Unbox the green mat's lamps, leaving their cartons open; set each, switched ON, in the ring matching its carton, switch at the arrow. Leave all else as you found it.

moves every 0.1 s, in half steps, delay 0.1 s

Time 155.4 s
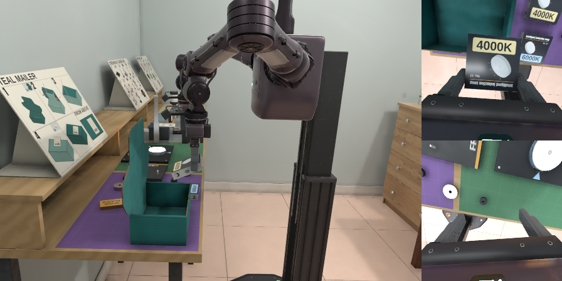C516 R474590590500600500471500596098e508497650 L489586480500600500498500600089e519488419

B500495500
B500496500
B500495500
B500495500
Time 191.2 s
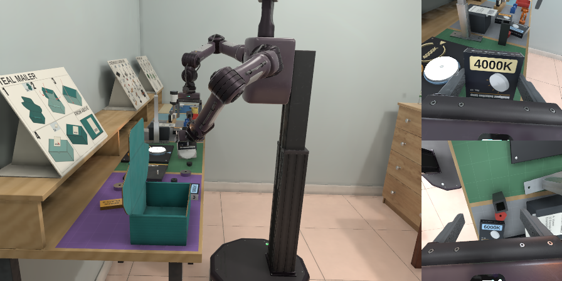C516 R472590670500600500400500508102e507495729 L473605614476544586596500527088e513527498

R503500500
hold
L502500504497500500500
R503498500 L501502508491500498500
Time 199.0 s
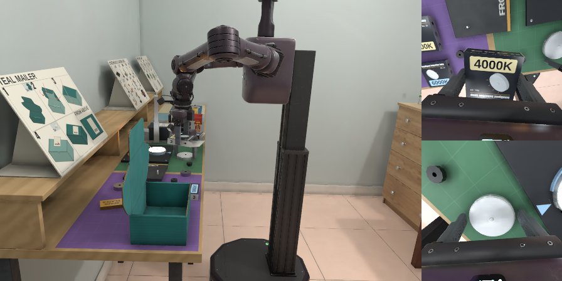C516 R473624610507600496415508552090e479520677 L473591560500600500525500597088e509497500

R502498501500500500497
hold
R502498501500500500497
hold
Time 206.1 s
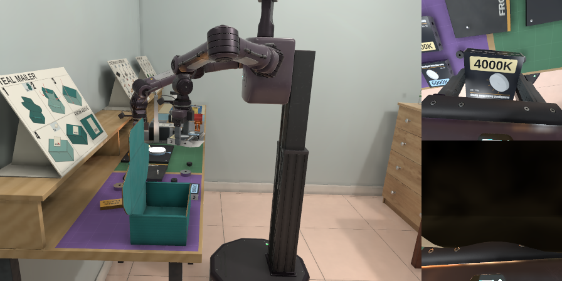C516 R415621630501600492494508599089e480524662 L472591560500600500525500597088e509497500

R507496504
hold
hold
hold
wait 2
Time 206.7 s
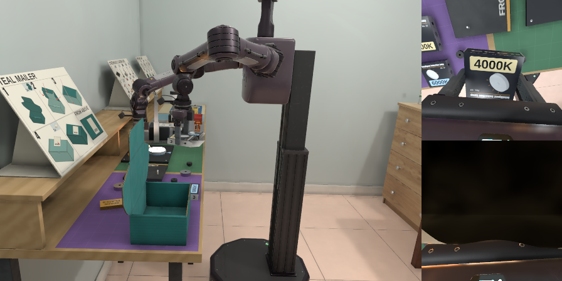C516 R415621630501600492494508599089e480524662 L473591560500600500525500597088e509497500

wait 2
R507494504
R507490504
R506484505
R507474504
R506462502
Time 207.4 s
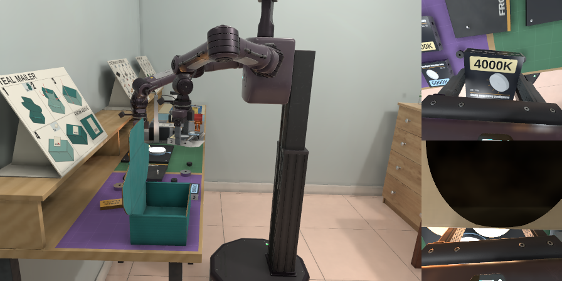C516 R415619630501600492493508599089e480522665 L473591560500600500525500597088e509497500

R506452502
R507442504
R511436506500498500500 L502500504
R519440511500490500500 L503502515
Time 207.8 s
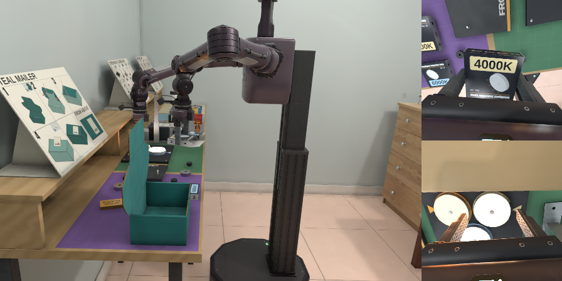C516 R416608630500600492493508599089e479514671 L473591560500600500525500597088e509497500

R533450514502480501500 L503504531
R551466516500466503500 L505508556
R568480515500456503500 L505512579
R580490509500450503500e511476559 L508512597
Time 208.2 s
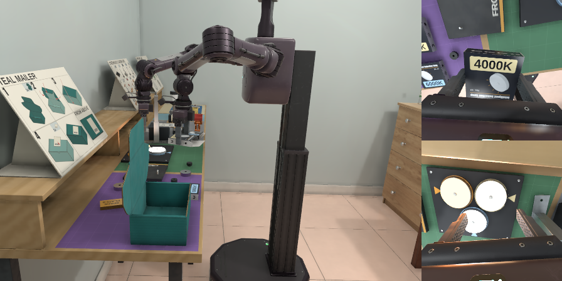C516 R424598633500600493474507596089e480508686 L473593568500600500525500597088e500497508

R587496502502444504500e511476543 L507510607
R592500496503442503500 L507510607
R593500491502444501500 L507514604
R589498496502444501500 L507528594
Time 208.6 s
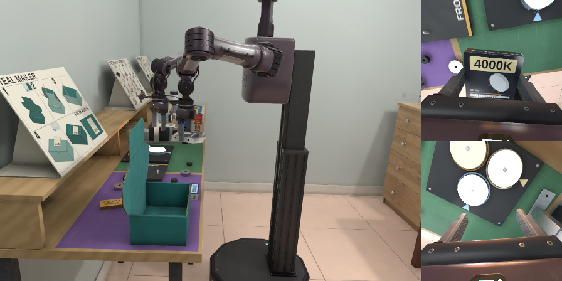C516 R443598633500600494436504577089e483503695 L474595592500600500525500597088e486499528

R583496504503444503500 L506542583
R572494520503444503500e513480529 L505556563e475534570
R559492538502444501500e519476539 L504566545e485536555
R547488557502444501500 L504568524
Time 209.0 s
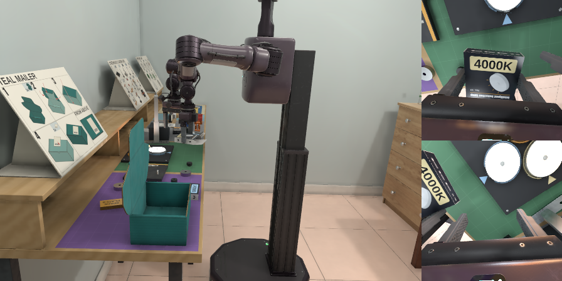C516 R460597636500600496409501542089e486499703 L475606608500600500525500597088e480506544

R537484572502444501500 L504564508
R532482581502444501500 L502558501
R529482581502442501500 L501550498
R524484577503442500500e546480551 L501534498
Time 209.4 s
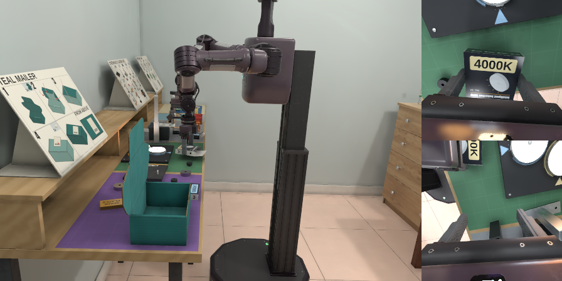C516 R468594652500600497400500500089e497495718 L475620611500600500525500597088e479515547

R519486568503444500500 L501520498
R512490551502444501500 L503508497
R507492539503444503500 L503502497
R508494525504450501500
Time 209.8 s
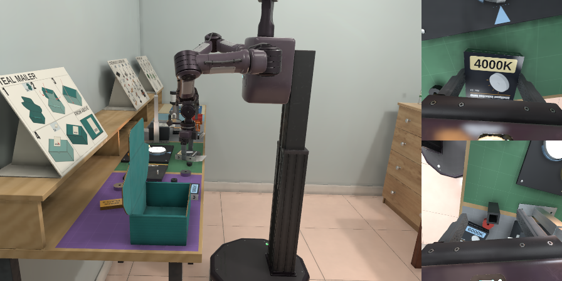C516 R471591666500600498410499457089e505493727 L475624611500600500525500597088e479516548

R510494516503458500500
R512496510503468500500
R513496506502480501500 L503500497500500500510
R509498502500492500500
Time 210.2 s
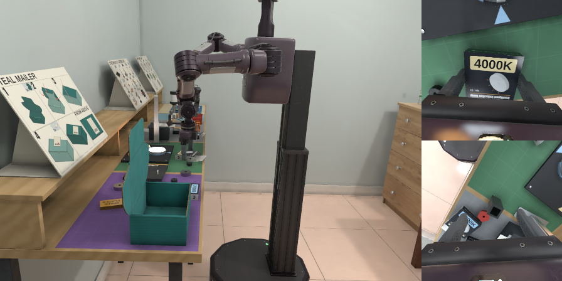C516 R473590670500600500426500433089e508492729 L475624611500600500525500597088e479516548

hold
R501498498500500500500
hold
R503498497
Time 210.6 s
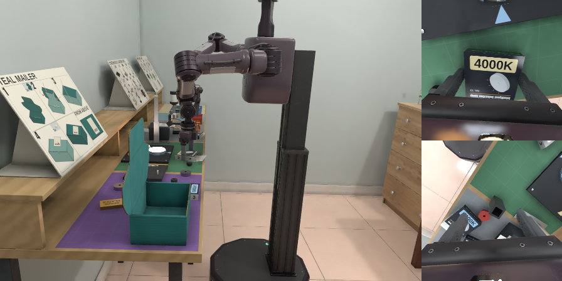C516 R473590670500600500427500431089e508493729 L475624611500600500525500597098e479516548

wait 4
R500498497
R497498495
L501498496
hold
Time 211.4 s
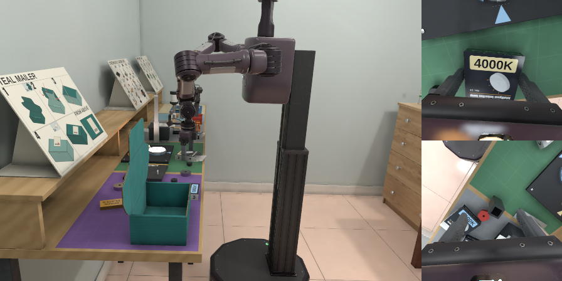C516 R472590670500600500427500431089e507492728 L475624611500600500525500597098e479516548

hold
L503500500
hold
L503492500
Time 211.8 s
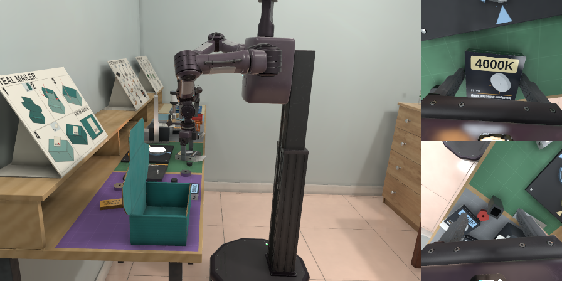C516 R472590670500600500427500431089e507492728 L475624611500600500525500597098e479516548

R503498497 L503482497
L503468497
L501454498
L501440498
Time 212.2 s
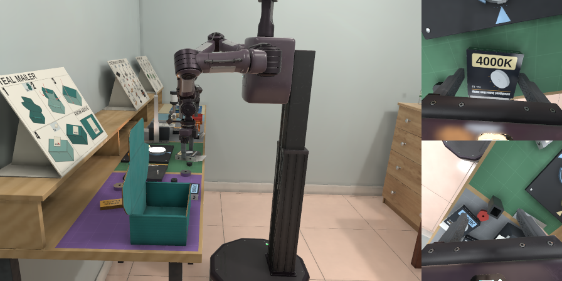C516 R472590669500600500427500431089e507492728 L475619611500600500525500597098e479512546

L501432496
L501432486
L501436470e511456465
Re495494493 L499446445
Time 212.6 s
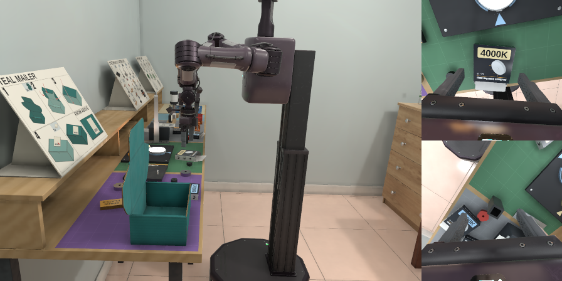C516 R473590670500600500427500431089e507492728 L475605609500600500525500597098e481503540

L498456421
L498468402
L497478394
L498480392
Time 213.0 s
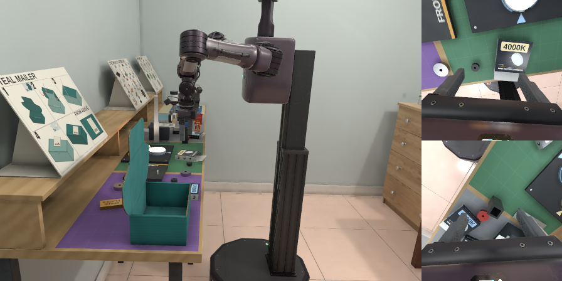C516 R472590669500600500427500431089e507492728 L474596590500600500525500597098e490498521

L498480392
L498482399e564490429
L499484411
L500486435
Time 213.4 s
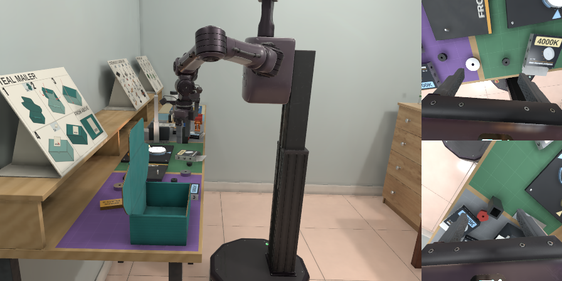C516 R473590669500600500427500431089e507492728 L473592568500600500525500597098e505497504

L500492459
R502500501 L501496480
L501498496
L502498501
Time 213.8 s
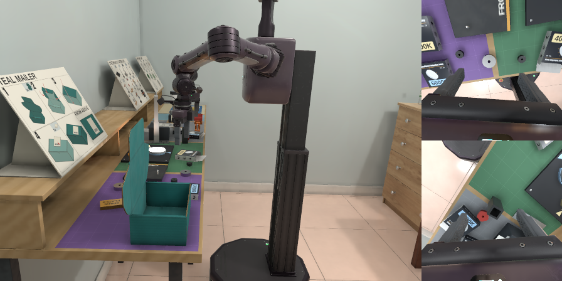C516 R473590669500600500427500431089e507492728 L473591559500600500525500597098e509497500

hold
hold
hold
hold
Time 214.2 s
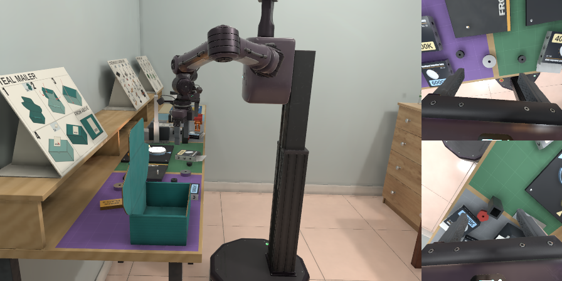C516 R473590669500600500427500431089e507492728 L473591560500600500525500597098e509497500

hold
hold
hold
hold
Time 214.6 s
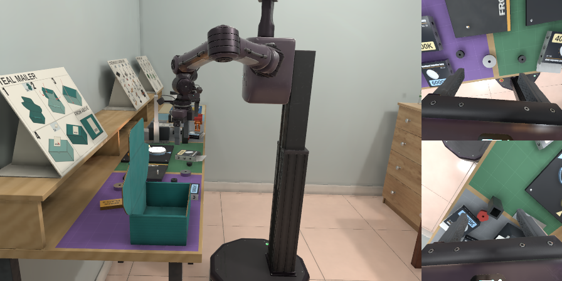C516 R473590669500600500427500431089e507492728 L473591560500600500525500597098e509497500

hold
hold
hold
hold
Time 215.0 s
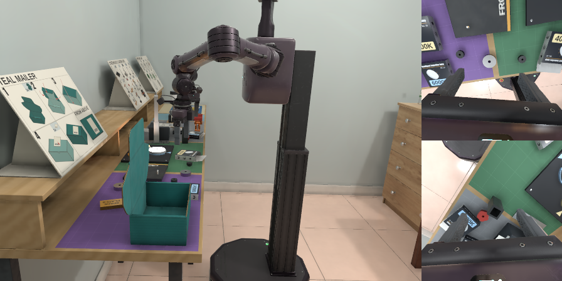C516 R473590669500600500427500431089e507492728 L473591560500600500525500597098e509497500

done
